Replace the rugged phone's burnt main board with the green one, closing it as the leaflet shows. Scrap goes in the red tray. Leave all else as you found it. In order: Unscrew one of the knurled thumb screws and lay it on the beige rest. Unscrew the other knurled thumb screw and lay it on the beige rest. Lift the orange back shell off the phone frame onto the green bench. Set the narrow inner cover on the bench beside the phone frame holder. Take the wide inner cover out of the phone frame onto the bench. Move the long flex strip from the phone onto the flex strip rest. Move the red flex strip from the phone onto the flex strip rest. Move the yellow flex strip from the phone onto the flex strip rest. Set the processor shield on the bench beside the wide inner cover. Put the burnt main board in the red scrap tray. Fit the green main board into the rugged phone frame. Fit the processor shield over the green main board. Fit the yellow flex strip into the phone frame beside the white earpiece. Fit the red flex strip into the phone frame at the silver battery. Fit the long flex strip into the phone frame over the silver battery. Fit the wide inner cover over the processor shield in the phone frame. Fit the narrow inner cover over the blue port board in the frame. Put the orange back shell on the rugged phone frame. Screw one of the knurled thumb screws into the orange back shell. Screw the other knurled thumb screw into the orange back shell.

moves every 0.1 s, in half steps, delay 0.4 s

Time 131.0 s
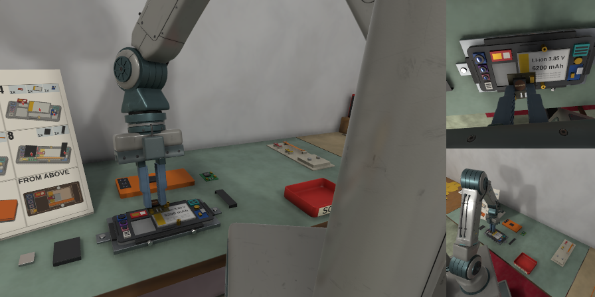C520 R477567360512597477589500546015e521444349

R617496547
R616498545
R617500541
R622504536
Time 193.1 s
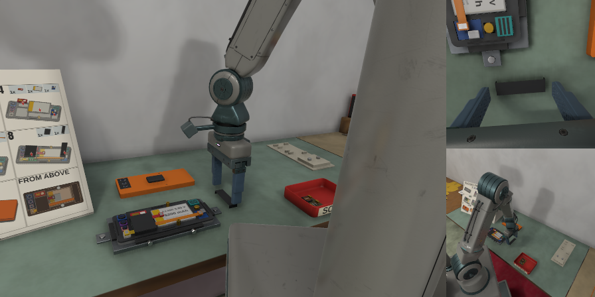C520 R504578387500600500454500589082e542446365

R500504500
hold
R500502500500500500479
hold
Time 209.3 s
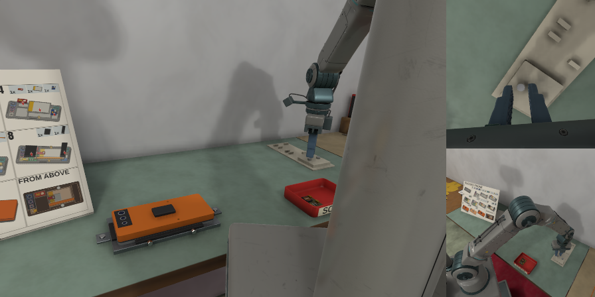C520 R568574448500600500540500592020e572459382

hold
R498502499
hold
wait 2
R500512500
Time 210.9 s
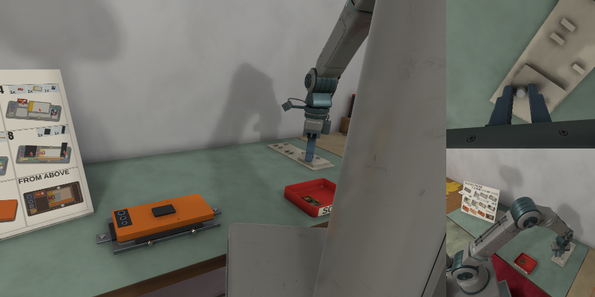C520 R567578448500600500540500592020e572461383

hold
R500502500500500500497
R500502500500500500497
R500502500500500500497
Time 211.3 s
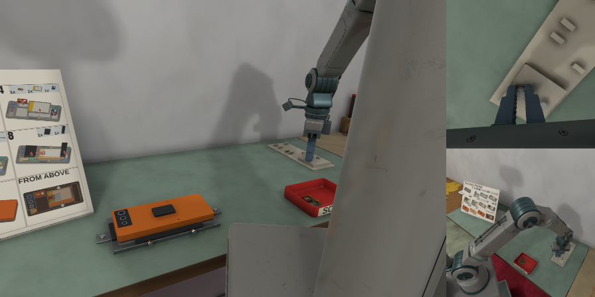C520 R567578448500600500540500592010e572461383

R500502500500500500497
R500502500500500500497
R500498500500500500497
R500496500500500500497
R500492500500500500497
R500490500500500500497
R500488500500500500497
R499486497500498500497
R491478490500488500497
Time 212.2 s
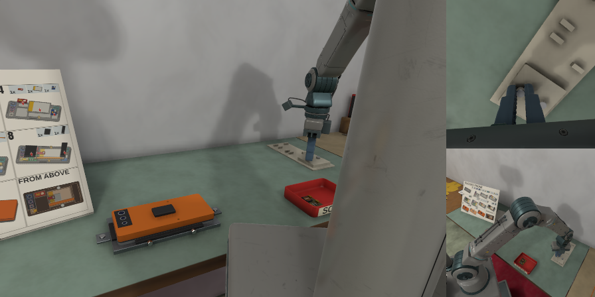C520 R567577448500600500540500592010e572460383

R478470475500472500497
R454466451499450502497
R434468432499434502497
R421474417500426500497
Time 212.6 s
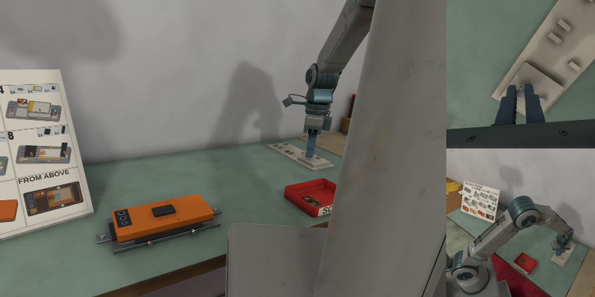C520 R567574447500600500538500592010e572458381

R413480409500424500497
R410486406497426501497
R412490407497428501497
R412494407499428502497
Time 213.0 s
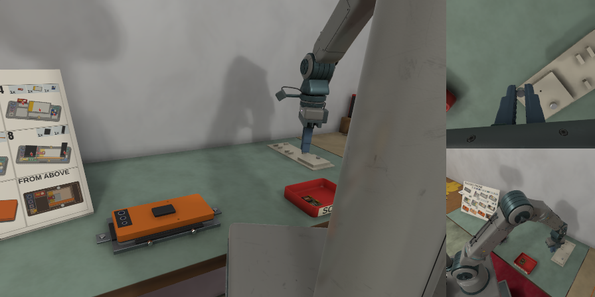C520 R557567436500600500500500600010e570449371

R410496406499428502497
R410496406500428500497
R410498406498430499497
R410502406497430501497
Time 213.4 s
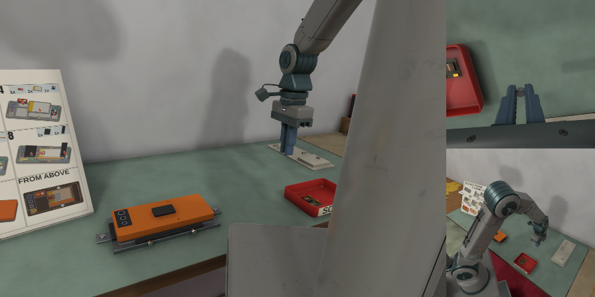C520 R538563416500600500448500586010e565442361

R410504406497430501497
R410506406499430502497
R409508405499432502497
R410510408499430502497
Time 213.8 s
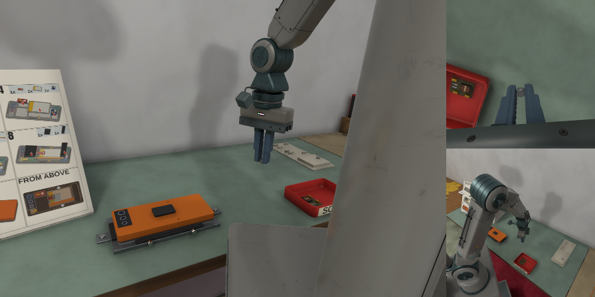C520 R519562396501600500412500548010e559438355

R413514409500430500497
R421518417500434500497
R431524428498444499497
R450526450497462501497
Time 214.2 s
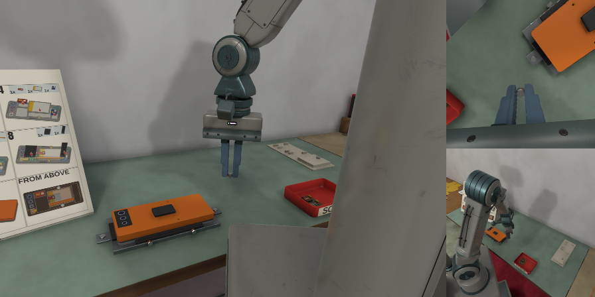C520 R501563375500600500400500499010e551438354

R470526469499480502497
R487518485499492502497
R496508494500498500497
hold
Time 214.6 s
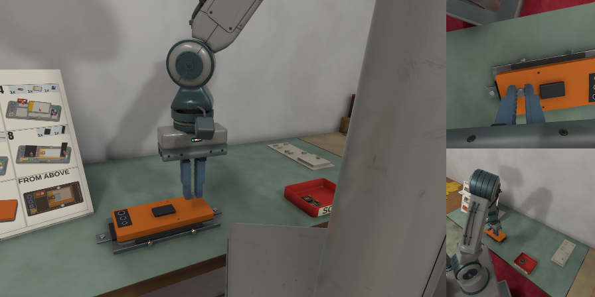C520 R485567359501600500411501455010e540442358

R502502501500502500497
R502504501501502498497
R501510503507500490497
R500516504513500481500
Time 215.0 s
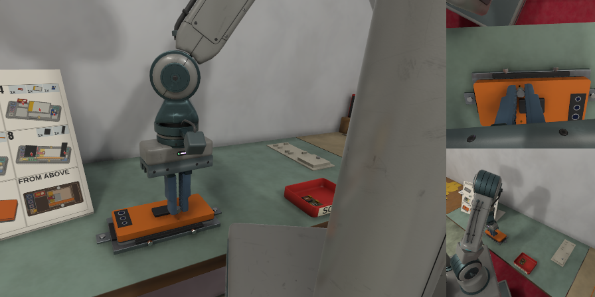C520 R482570356500600500413500450010e537444359

R499518502515500476500
R500514500512500477500
R498510499509500484500
R498506499502500495500
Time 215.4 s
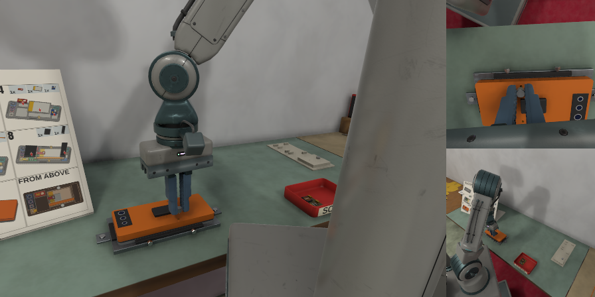C520 R483571356505600503413506450010e533445359

R500504500498500504500
R500504500494500513500
R500504500490500517500
R502504501488500521500
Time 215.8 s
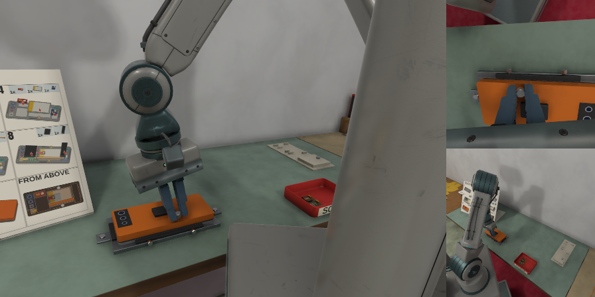C520 R482573356518598510415521452010e525448359

R502504501489500519500
R503504499491500516500
R500504500494500508500
hold
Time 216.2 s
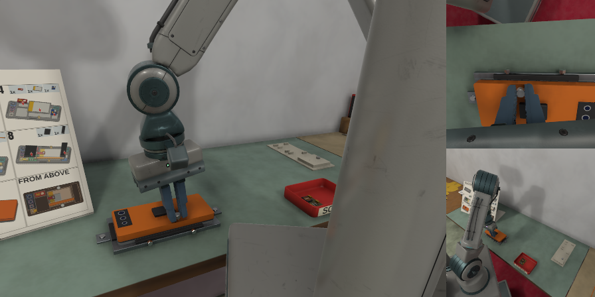C520 R482573356509599505414511451010e531446360

hold
hold
hold
R500504500
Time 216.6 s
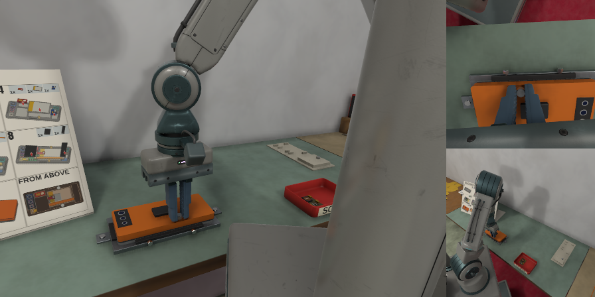C520 R483574356500600500413500450011e535446361

R500506500500508500500
R501506498500550500500
R499506497500594500500e481484459
R498506499502618501500
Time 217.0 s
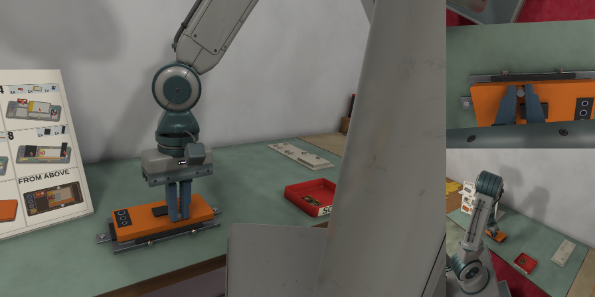C520 R483574356500600500413500450011e535446361

R498506499503624499500
R498506499500626500500
R498506499500624500500
R498506499502624501500
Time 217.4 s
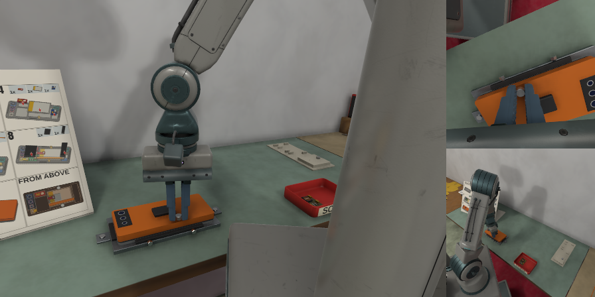C520 R482574356500600500400500504011e531443355

R498506499502624501500
R498506499500626500500
R500506500500626500500
R500506500502624501500
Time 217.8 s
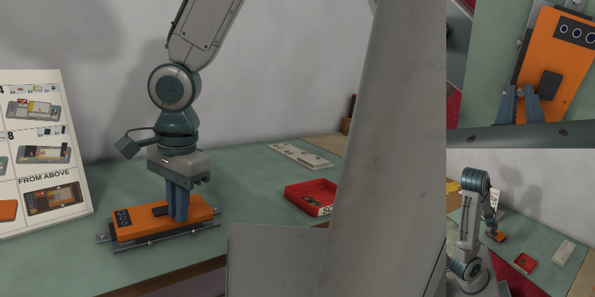C520 R482574357500600500441500581011e527441348

R500504500502624501500
R500504500500626500500
R500504500500626500500
R500504500502624501500
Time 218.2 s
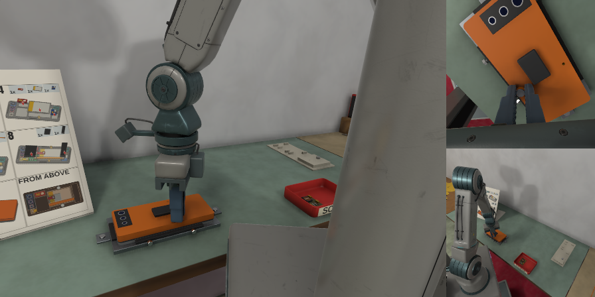C520 R482574357500600500526500597011e523440341

R500504500502624501500
R501504498502624501500
R501504498500622500500
R501504498500622500500
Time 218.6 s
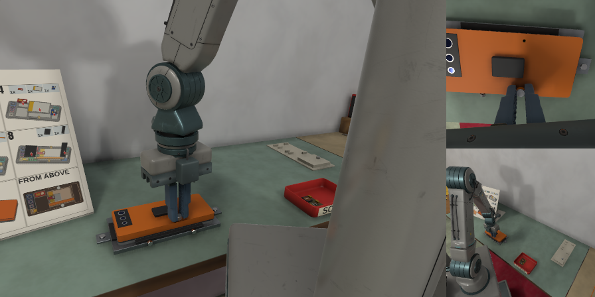C520 R482574357500600500592500539011e520440335

R501504498502622501500
R499504497502624501500
R499502497500620500500
R499502497500606500500
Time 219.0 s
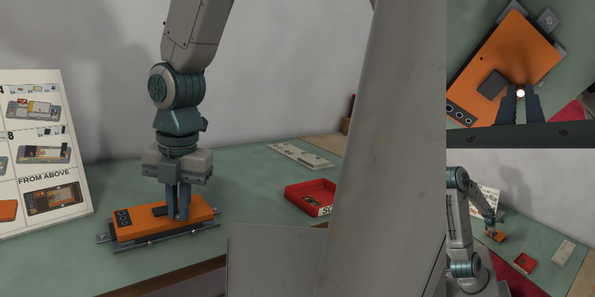C520 R483574357500600500588500453011e516441329

R499502497502586501500e486504468
R499502497500552500500
R498502499500518500510
R498502499500502500505
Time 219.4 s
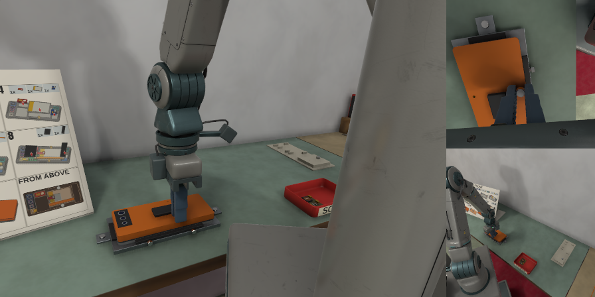C520 R483574357500600500522500403011e513442323

R499502502500490500500
R497496501499450502500
R500492500500404500500
R502494501500382500500
